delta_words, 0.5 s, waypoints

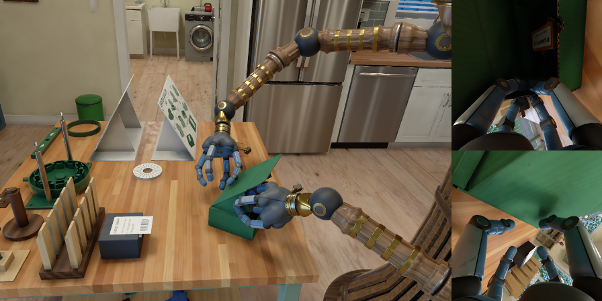R 2 643 963, -7 62 -78, -42 -73 -54, 75, tips 0 -47 179, 47 0 179, 0 47 179, -47 0 179. L 82 634 817, -69 48 54, 70 62 35, 4, tips 0 11 178, 10 0 177, -3 -12 178, -12 -1 177. Base. Camera 748, 2 48 88, 100 -5 0

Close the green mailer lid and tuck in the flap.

R right 5 down 5 near 2 cw 1 close 1t500501500i499500500m500499500r501500500 L right 1 down 1 near 1 tipaway 0 close 4t500497498i495500497m501506497r505500497 B500500500
